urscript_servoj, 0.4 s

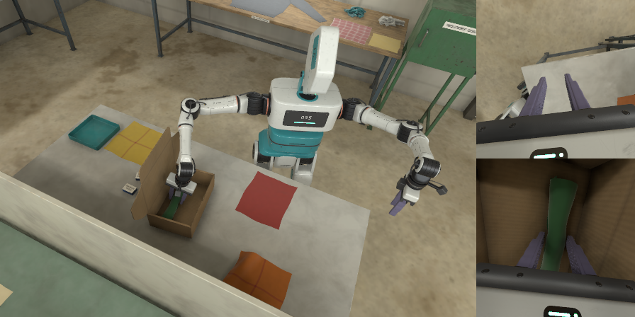R joints 108 77 -126 84 -97 79 25, 406 -592 36, -7 -23 -97, -28 -93 24, 48. L joints 111 35 -92 55 -82 108 85, 571 319 288, 0 0 -100, 90 -44 0, 40. Torso joints 353. Base. Camera 1248 -383 1327, -65 5 -75, 0 100 7
servoj([1.8914, 1.3392, -2.1938, 1.4728, -1.6948, 1.3703, 0.4422]) # right
rq_move(159) # right
servoj([1.9363, 0.6145, -1.6067, 0.9669, -1.4233, 1.8815, 1.4870]) # left
rq_move(175) # left
set_torso([0.353])
set_base([0.000, 0.000, 0.0000])

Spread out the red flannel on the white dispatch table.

servoj([1.9298, 1.3499, -2.1665, 1.4965, -1.6995, 1.4359, 0.4440]) # right
set_base([0.000, 0.000, 0.0001])
